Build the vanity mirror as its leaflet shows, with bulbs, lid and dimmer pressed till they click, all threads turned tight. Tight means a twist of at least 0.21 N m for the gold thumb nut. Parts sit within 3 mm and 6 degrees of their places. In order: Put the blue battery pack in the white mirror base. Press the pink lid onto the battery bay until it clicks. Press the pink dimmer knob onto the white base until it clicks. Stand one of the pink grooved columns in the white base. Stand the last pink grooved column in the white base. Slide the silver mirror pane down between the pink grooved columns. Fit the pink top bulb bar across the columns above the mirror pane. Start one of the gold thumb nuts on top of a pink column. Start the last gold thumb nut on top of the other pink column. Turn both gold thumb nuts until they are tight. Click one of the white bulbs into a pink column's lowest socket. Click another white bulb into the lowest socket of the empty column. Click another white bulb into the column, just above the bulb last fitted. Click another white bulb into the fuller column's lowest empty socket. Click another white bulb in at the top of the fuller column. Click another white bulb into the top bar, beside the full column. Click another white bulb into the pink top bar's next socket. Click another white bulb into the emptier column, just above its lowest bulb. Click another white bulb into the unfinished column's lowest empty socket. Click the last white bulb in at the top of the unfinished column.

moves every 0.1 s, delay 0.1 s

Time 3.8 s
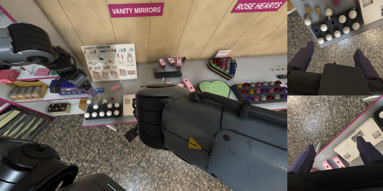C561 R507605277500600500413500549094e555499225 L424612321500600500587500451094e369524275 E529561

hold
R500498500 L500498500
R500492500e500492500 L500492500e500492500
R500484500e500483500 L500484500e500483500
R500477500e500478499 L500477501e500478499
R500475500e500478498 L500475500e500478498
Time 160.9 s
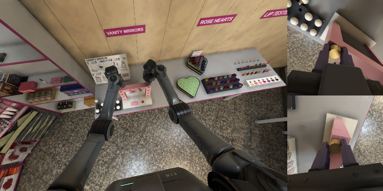C568 R511685356500600500535500406028e547627276 L449685346500600500593500536028e449628256 E490568

R501500500499556500500 L500500500500556500500
R501500500499556500500 L500500500500556500500
R501500499499556500500 L500500500500556500500
R501500499499556500500 L500500500500556500500
R500500499499556501500 L500500500500555500500
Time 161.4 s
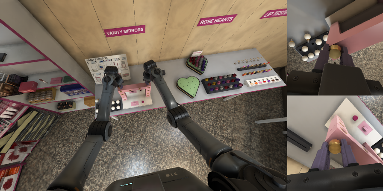C568 R511685357500600500434501425028e545629272 L449685346500600500576500435028e446628256 E490568

R500500499500556501500 L500500500500556500500
R500500499500555501500 L500500500500556500500
R500500499499555501500 L500500500500556500500
R500500499499556501500 L500500500500556500500
R500500499499556501500 L500500500501556500500
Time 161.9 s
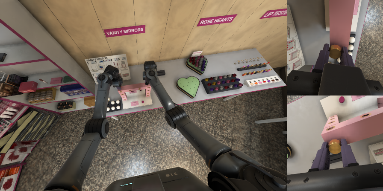C568 R511685357500600500405500532028e542627273 L449685346500600500469500405028e442624260 E490568

R500500499500555501500 L500500500501556500500
R500500499500555501500e485487507 L500500500500556500500
R500500499500556501500 L500500500500556500500
R499500500500556500500 L500500500500555500500e491484511
R499500500500556500500 L500500500500555500500
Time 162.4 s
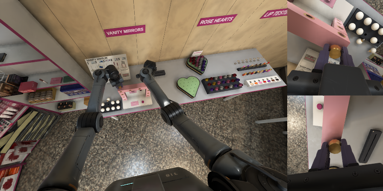C568 R511685357500600500482500598028e534619277 L449685346500600500402500480028e437615266 E490568

R500500500500552500500 L500500500500552500500
R499500500500532500500 L500499500500533500500
R499500500500512500500 L500499500500513500500
R500500500
hold
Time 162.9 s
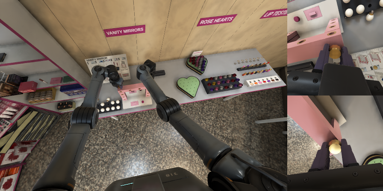C568 R511685357500600500530500595029e530614279 L449685346500600500405500530028e435611269 E490568

hold
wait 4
R500500500500508500500
R500500500500514500500
R500500500500517500500
R500500500500517500500
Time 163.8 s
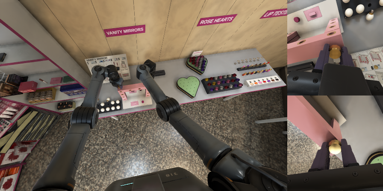C568 R511685357500600500542500591029e529613280 L449685346500600500405500530028e435611269 E490568

R500500500500511500500
hold
hold
R500500500500501500513 L500499500500500500514
hold
hold
